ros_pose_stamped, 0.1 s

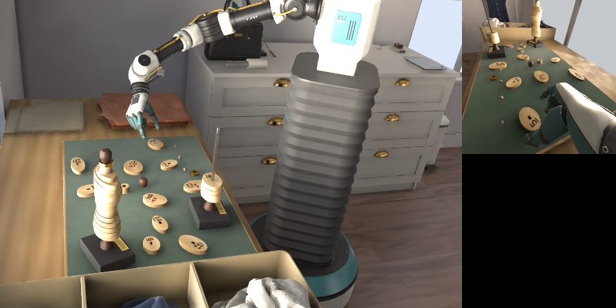R 333 -596 65, 8 51 -86, 99 -15 0, 55, tips 15 -1 125, 15 95 125, 7 43 74, -10 40 66, -21 40 59. Base. Camera 1768 -70 822, -87 -14 -47, -22 97 11
pose: {position: {x: 0.3334, y: -0.5956, z: 0.0648}, orientation: {x: -0.732, y: -0.627, z: -0.201, w: 0.173}}
gripper: {position: 0.0548}
thumb: {thumb_x: 0.0149, thumb_y: -0.0007, thumb_z: 0.1246}
index: {index_x: 0.0148, index_y: 0.0947, index_z: 0.1251}
middle: {middle_x: 0.0066, middle_y: 0.0435, middle_z: 0.0741}
ring: {ring_x: -0.0100, ring_y: 0.0402, ring_z: 0.0660}
little: {little_x: -0.0212, little_y: 0.0395, little_z: 0.0593}
base: {forward: 0.0000, left: 0.0000, turn_left: 0.000}

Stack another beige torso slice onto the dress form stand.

pose: {position: {x: 0.3342, y: -0.5960, z: 0.0645}, orientation: {x: -0.732, y: -0.627, z: -0.201, w: 0.174}}
gripper: {position: 0.0549}
thumb: {thumb_x: 0.0147, thumb_y: -0.0015, thumb_z: 0.1247}
index: {index_x: 0.0149, index_y: 0.0947, index_z: 0.1255}
middle: {middle_x: 0.0066, middle_y: 0.0437, middle_z: 0.0734}
ring: {ring_x: -0.0101, ring_y: 0.0402, ring_z: 0.0658}
little: {little_x: -0.0212, little_y: 0.0396, little_z: 0.0586}
base: {forward: 0.0001, left: 0.0000, turn_left: 0.000}
